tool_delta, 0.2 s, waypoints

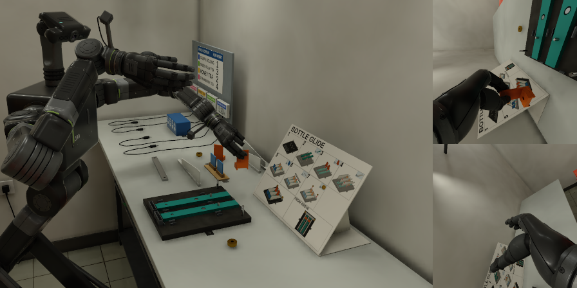R -85 175 1020, 90 11 43, 42 8 -90, 96, tips 15 -12 123, 21 106 124, 4 106 125, -13 107 122, -28 104 102. L 103 554 1388, 75 66 4, -9 5 99, 0, tips 15 -42 124, 23 -56 125, 6 -55 125, -10 -43 56, -22 -42 51. Base. Camera 721, 1 35 94, 100 -2 0

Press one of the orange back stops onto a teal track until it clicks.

R500500500 L510483489517502514501t505460475i495522489m498521487r500500500l500500500 B500500500
